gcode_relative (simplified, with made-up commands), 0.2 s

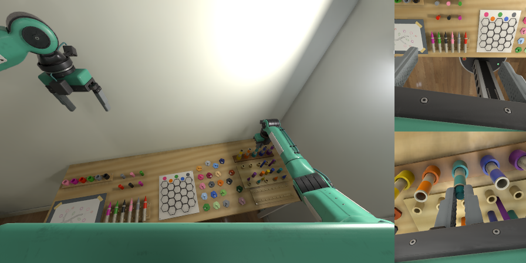R 665 -417 124, 0 -1 -100, 17 -99 1, 11. L 502 366 599, 0 0 -100, 0 -100 0, 110. Base. Head 0 49. Camera 134 1 902, 65 0 -76, 0 -100 0

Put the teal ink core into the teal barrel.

T1 G91 G1 X-0.4 Y0.0 Z-5.2 A0.0 B0.0 C0.0 S8.6
